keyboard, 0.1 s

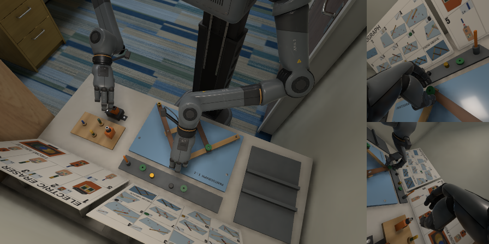R -259 706 451, -18 88 -44, 25 -39 -88, 30, tips 17 23 123, 26 70 124, 6 70 124, -13 40 67. L -1 811 278, 0 100 1, 20 -1 98, 29, tips 17 -24 123, 26 -69 125, 6 -69 124, -13 -41 66. Base. Camera 1696, 2 88 47, 100 -3 0

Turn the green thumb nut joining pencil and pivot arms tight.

L> f2 s1 q12
